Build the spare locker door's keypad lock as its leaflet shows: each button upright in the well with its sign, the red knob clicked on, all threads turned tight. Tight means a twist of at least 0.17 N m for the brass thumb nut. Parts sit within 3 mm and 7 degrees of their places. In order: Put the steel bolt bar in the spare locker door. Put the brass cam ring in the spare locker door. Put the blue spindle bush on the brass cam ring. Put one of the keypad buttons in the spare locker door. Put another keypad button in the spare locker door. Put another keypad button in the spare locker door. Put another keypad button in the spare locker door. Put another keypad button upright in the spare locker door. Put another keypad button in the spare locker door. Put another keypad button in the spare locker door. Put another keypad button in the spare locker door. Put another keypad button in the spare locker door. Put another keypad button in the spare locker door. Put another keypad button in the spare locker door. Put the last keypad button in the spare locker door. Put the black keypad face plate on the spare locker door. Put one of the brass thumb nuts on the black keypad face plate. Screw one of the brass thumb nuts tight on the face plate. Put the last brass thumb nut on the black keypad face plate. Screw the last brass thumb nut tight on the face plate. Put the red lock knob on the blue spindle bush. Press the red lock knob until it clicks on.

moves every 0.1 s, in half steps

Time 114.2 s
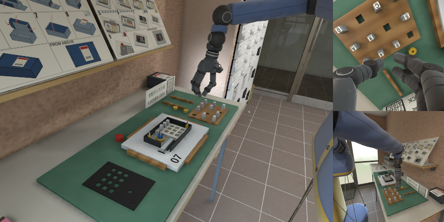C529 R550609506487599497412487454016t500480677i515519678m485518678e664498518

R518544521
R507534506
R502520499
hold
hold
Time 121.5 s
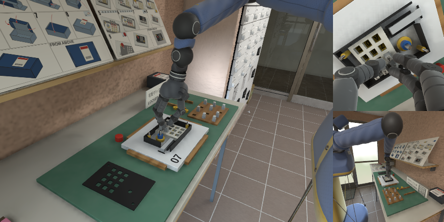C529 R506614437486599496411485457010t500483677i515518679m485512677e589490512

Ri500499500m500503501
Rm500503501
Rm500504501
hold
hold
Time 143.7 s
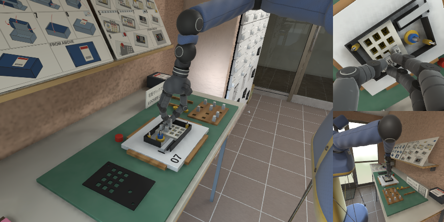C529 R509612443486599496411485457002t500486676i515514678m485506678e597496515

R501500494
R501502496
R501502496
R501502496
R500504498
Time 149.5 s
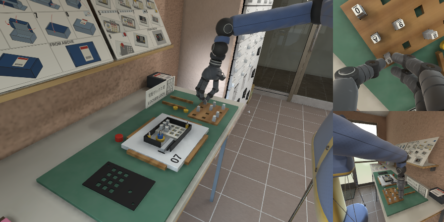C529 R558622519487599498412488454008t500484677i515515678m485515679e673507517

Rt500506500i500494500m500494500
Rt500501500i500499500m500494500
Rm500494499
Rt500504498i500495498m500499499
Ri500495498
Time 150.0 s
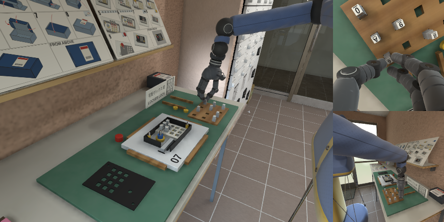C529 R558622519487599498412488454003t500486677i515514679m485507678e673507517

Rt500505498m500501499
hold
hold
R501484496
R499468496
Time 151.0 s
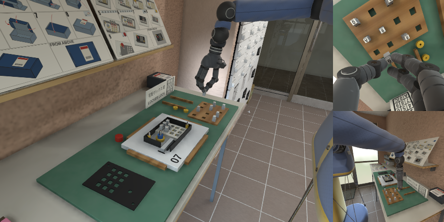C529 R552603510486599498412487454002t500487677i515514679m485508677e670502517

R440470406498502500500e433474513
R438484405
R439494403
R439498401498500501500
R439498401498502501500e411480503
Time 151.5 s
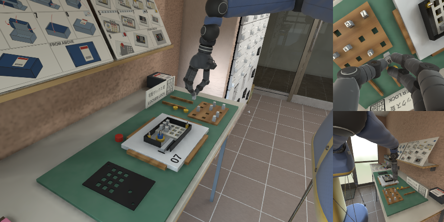C529 R536599485486599498412487455002t500487677i515514679m485508677e647496521

R439496403498502501500
R439496403
R442502406
R445510413498500501500e409498493
R451520420498502501500e416502490
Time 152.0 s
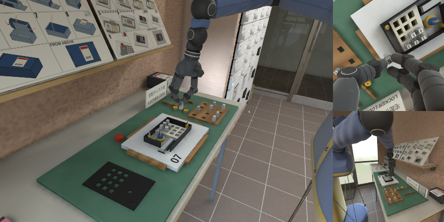C529 R519601459486599497411486456002t500487677i515514679m485508677e618492519

R457528430e426510491
R473538450e450522494
R484538473e474524498
R496532489
R499520496
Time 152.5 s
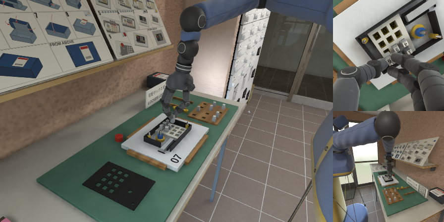C529 R512610449486599497411486457002t500487677i515514679m485508677e603495517

R501508496
hold
hold
R501498496
R499500494
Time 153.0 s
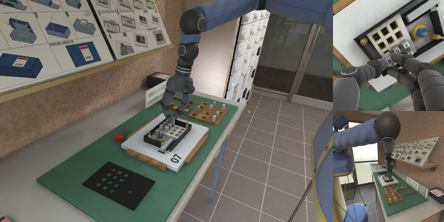C529 R512612448486599496411485457002t500487677i515514679m485508677e603496517

hold
R501500496
R500502498
R500502498
R500504498
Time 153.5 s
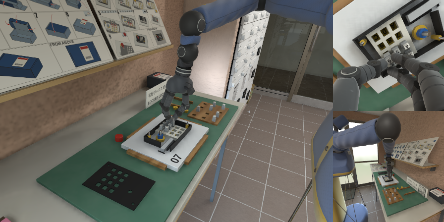C529 R512613448486599496411485457002t500487677i515514679m485508677e603497517

R501506496
hold
hold
hold
Rt500502499i500497499
Rt500499500i500499500
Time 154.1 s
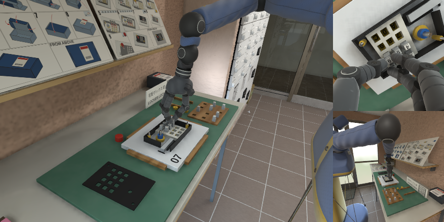C529 R512614448485599496411485457002t500487677i515514679m485508677e602498517

Rt500498500i500502500m500502500
Rt500497500i500503500m500503500
Rt500497500i500505500m500505500
Ri500504500
Ri500504500m500502500
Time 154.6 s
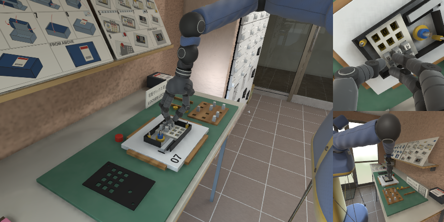C529 R512614448486599496411485457009t500483677i515516678m485512677e602498517

hold
hold
Ri500503501
Ri500503501
Ri500504502
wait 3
R502486499
R508472502t500498499i500506501m500503500
R526468510t500498500i500502500m500504501
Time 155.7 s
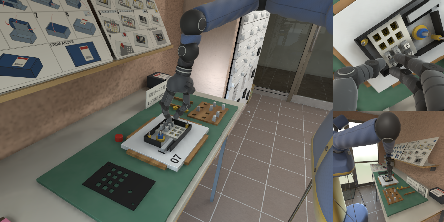C529 R512611448485599496411485457013t500482677i515521679m485513677e604496517

R548470522t500498500i500498499m500504501e569490514
R570480533500498500500m500503501e591496515
R581490540500498498500i500497499e605504517
R592496545502498499500e615514511
R599498548502498499500e628518506
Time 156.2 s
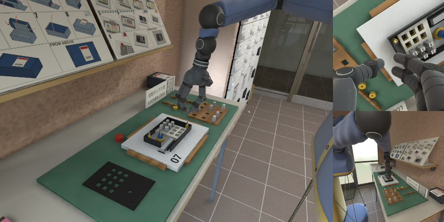C529 R531607458485599497411485456016t500480677i515519678m485518678e628496521

R603498551502498499500m500501500e638522500
R601498551e639524494
R590506544503498497500
R576514537
R554530525
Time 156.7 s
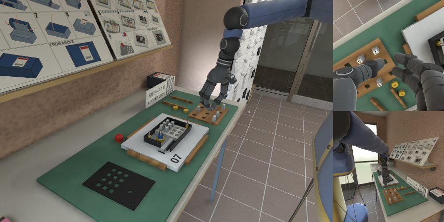C529 R557609471486599498412487454016t500480677i515519678m485518678e662502519

R533538516
R515532506
R504520499
R499508496
hold
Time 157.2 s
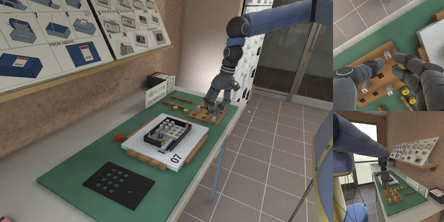C529 R561617474487599498412488454016t500480677i515519678m485518678e667506518

hold
R500508498t500501500
R500518498500498500500t500503499i500497499m500498500
R500520498t500502500i500498500
R500516498t500503499i500497499
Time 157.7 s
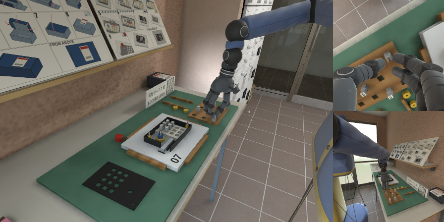C529 R561620474487599498412488453013t500482676i515517678m485517678e666507519

R501508496t500500501i500499500
Rt500499500
hold
Rt500504500i500497500m500497500
Ri500496500m500496500
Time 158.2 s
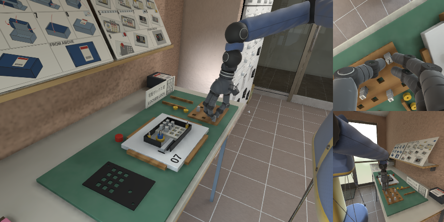C529 R561622474487599498412488453009t500484677i515515678m485515678e666507519

Rt500505500i500496500m500496500
Rt500502500i500499500m500496500
Rt500499500i500501500m500496500
R500498498t500499500m500496500
Rm500495500
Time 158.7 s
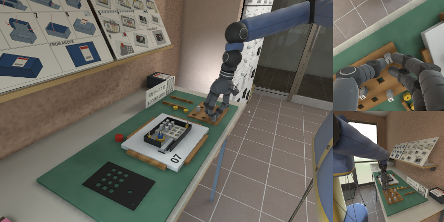C529 R561622474487599498412488453005t500485677i515515678m485509678e666507519

Rt500504498i500497499m500499499
hold
Rt500504499
Ri500497499
hold
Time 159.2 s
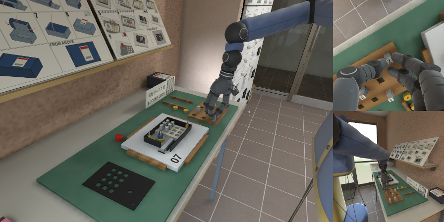C529 R561622474487599498412488453002t500487676i515515678m485509677e666507519

Ri500496499
R500494498
R500484498
R499468496
R489444487e500482500
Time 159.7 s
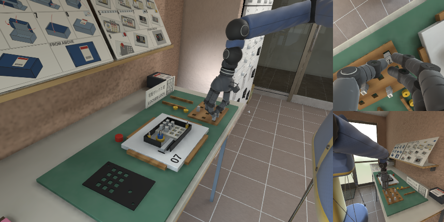C529 R561617474487599498412487453002t500487676i515514678m485509677e667507518

R473426475e476470505
R447430456500502500500e432464509
R424446439e398462515
R411468432498502500500e376466510
R407484426e368470503
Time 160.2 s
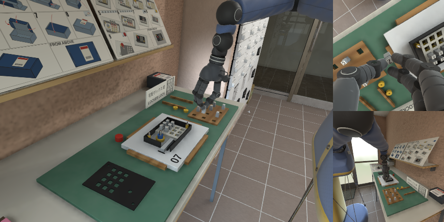C529 R543604460487599498412487455002t500487676i515514678m485509677e644496521

R409494425498502501500e369482496
R412494428e379488492
R421498434498502501500e390490486
R430504440
R436506448
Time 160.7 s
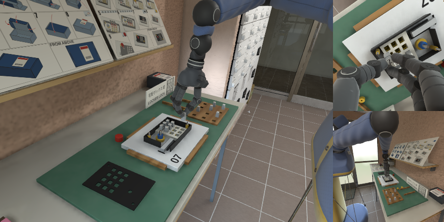C529 R520604442487599497411487456002t500487676i515514678m485509677e608491518

R443510454499502504500
R455520463
R468528472
R483526484e479516495
R496520493
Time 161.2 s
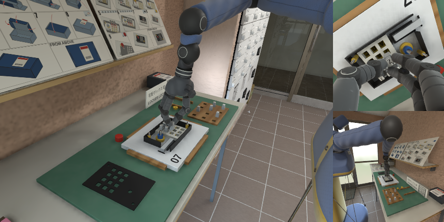C529 R511611435485599497411485457002t500487676i515514678m485509677e593495514

hold
R503500497
hold
R500498498
R500498498
R501500496
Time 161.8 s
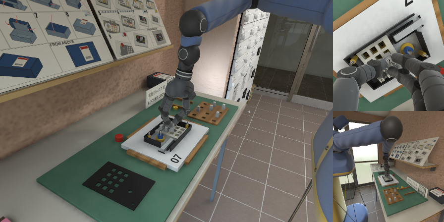C529 R511612435485599496411485457002t500487676i515514678m485509677e593495514

R503502495
R503502495
R501502496
R501502496
R501502496
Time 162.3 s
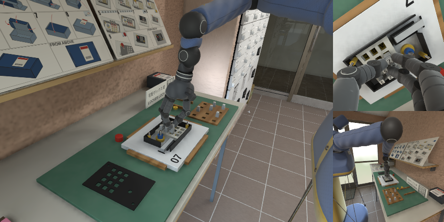C529 R511613435485599496411485457002t500487676i515514678m485509677e592496514

R500504498
R500506498
hold
R501500496
hold
hold
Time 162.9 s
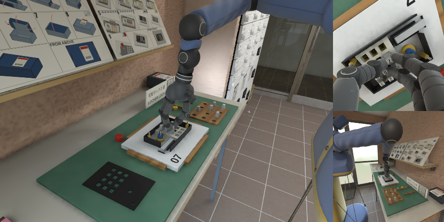C529 R511615435485599496411485457002t500487676i515514678m485509677e592497514

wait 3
Rt500501499i500498499
Rt500501500i500499500
Rt500498500i500502500m500502500
Rt500497500i500503500m500503500
Rt500497500i500503500m500504500
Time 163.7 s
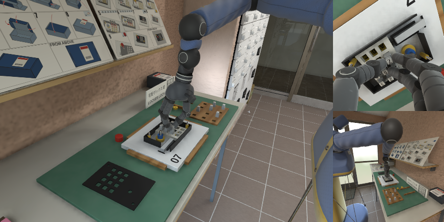C529 R511615435485599496411485457006t500485677i515517678m485510676e592497514

hold
Ri500499500m500503501
Ri500499500m500503501
Rm500503501
Rm500504501
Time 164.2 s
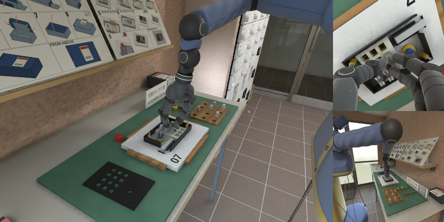C529 R511614435485599496411485457008t500483677i515517678m485511676e592497514

hold
hold
Rm500504502
R500494498
R500482498
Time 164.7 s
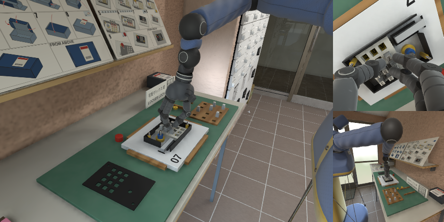C529 R511614435485599496411485457010t500483677i515517678m485514677e592497514

R505468505t500497500i500502500m500507502
R518458527m500504501
R531460553m500502500e576482518
R544472574500498498500e599488524
R551486588e610502522
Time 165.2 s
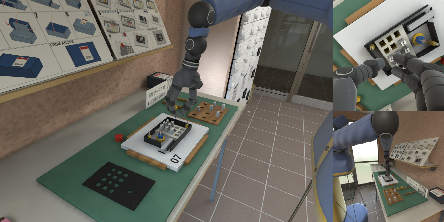C529 R519605448486599496411485456015t500480677i515519678m485518678e607493518

R555494597502498499500m500501500e617512520
R556498602e618514514
R558498602
R558498600502498499500
R558498602
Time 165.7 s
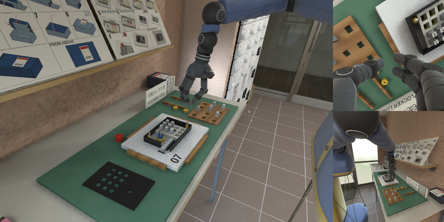C529 R534605477486599497412486455016t500480677i515519678m485519678e640497521

R555502597e596514494
R551512588502498499500
R541524571504498499500
R526538545
R513542522
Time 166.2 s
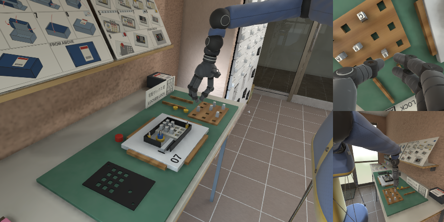C529 R545613496487599497412487454016t500480677i515519678m485519678e659502520

R504534507
R500520500
R501506496
hold
hold
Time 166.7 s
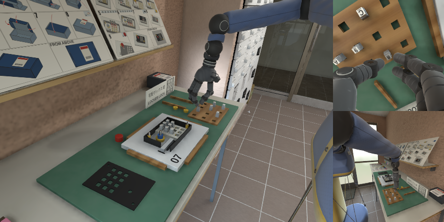C529 R546617497487599498412487454016t500480677i515519678m485519678e659504520

hold
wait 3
R499496498
hold
hold
R503508497t500501500i500498500m500498500
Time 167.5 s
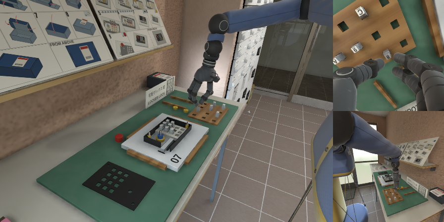C529 R545617497487599498412487454016t500480677i515519678m485519678e658504520

R503520497t500503499i500497499m500498499
R503522497t500501500i500499500m500499500e494500501
R501518496i500499500m500499500e494498501
Re498504500
hold
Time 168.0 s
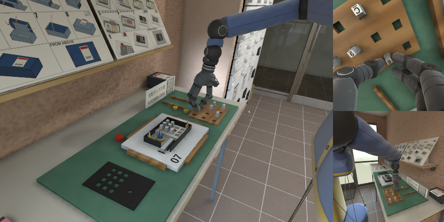C529 R546622497487599498412488454013t500482677i515517678m485517678e657504520

hold
Rt500504500i500495500m500496500
R500498498t500505500m500495500
Rt500505500i500495500m500495500
Rt500501500i500499500m500495500
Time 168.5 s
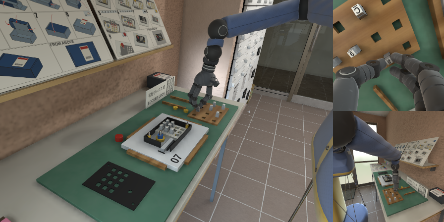C529 R546622497487599498412487454006t500485677i515514679m485513678e657504520

Rt500499500m500495500
Rt500501500i500498499m500498500
Rt500505498i500496498m500499499
hold
Ri500496499
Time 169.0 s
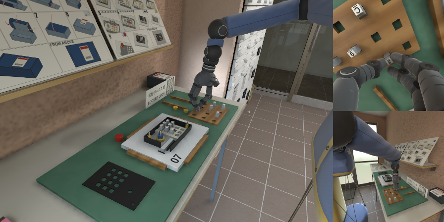C529 R546622497487599498412487454003t500486676i515513678m485509677e657504520

hold
Rt500503499
hold
hold
R500482498
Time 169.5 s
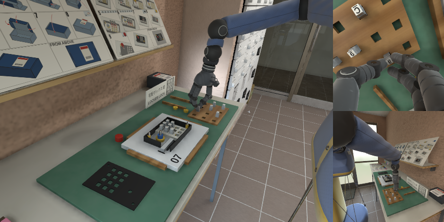C529 R546622497487599498412488454003t500486676i515514679m485509677e657504520

R501462496
R498432493
R494412484
R478412456e477468501
R460428427498502500500
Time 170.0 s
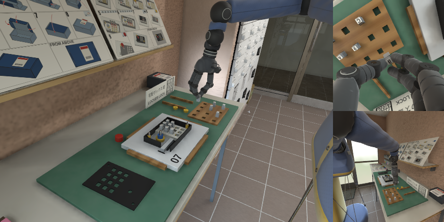C529 R542603491486599498412487454003t500486676i515513679m485509677e657499520

R445456405
R441484393
R440498389498502500500e393478501
R442496391e394478497
R442496391498502501500e393486493
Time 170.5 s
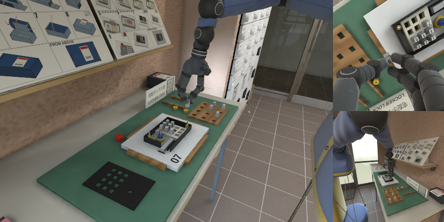C529 R526599463486599498411487456003t500486676i515514679m485509677e629492520

R444500390e390492488
R448512399498500501500e398500486
R454526415498500501500e411510485
R468540443498502501500e439524490
R485548470e470532497
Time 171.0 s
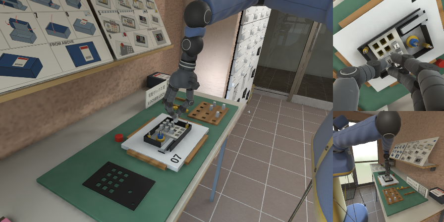C529 R514607441486599497411486457002t500486676i515514679m485509677e601492516

R497540487
R501524496
hold
R501500496
hold
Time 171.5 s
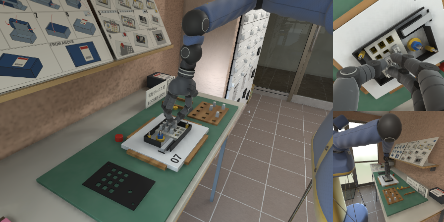C529 R514612440485599496411485457002t500486676i515514679m485509677e598496516

hold
R503498497i500495498
R505500495
R503502495
R501502496
R501502496
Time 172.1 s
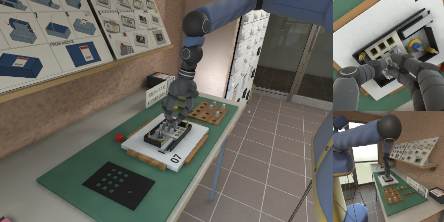C529 R514613440485599496411485457002t500486676i515513679m485509677e599496516

R501502496
R500504498
R500504498
hold
hold
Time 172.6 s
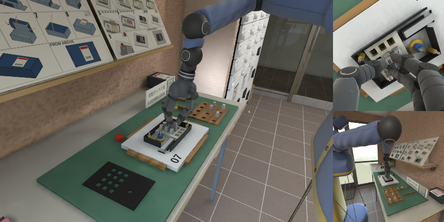C529 R514614440485599496411485457002t500486676i515513679m485509677e598497516

R501498496
hold
hold
hold
Rt500501500i500497499
Rt500499500i500499500
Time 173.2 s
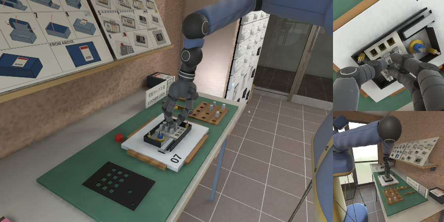C529 R514614440485599496411485457003t500486677i515513679m485509677e598497516

Rt500499500i500502500m500502500
Rt500497500i500503500m500503500
Rt500497500i500504500m500504500
hold
Rt500499500m500503501
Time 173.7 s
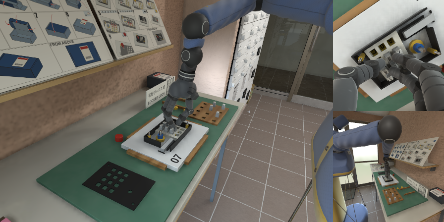C529 R514614440485599496411485457010t500482677i515516679m485512677e598497516

R500498498i500502500
Ri500502500m500503500
Ri500502500
Ri500501500
Rm500502501
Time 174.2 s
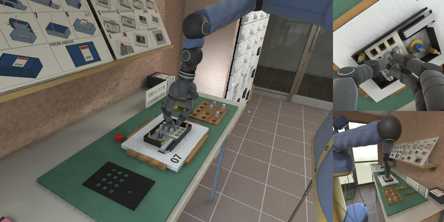C529 R514614440485599496411485457011t500482677i515517678m485513676e598497516

hold
R501492496m500502502
R500480498
R510466509t500498500i500502500m500505501
R524458528i500501500m500503500
